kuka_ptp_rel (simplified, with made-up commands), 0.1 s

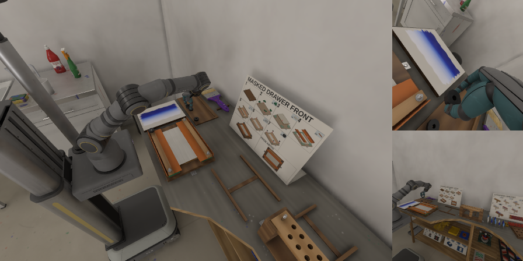R joints 30 46 47 72 6 76 -96, 515 88 121, 0 0 -100, -20 98 0, 13, tips 12 22 104, 12 58 105, 6 37 53. Torso joints 513. Base. Camera 233 -635 703, 28 65 -71, 89 -45 -5

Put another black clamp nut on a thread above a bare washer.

PTP_REL {A1 -0.06, A2 0.02, A3 -0.01, A4 -0.03, A5 -0.02, A6 -0.02, A7 0.04}
GRIP(0.0)
SET_base({forward -0.1, left -6.4, turn_left 0.00})
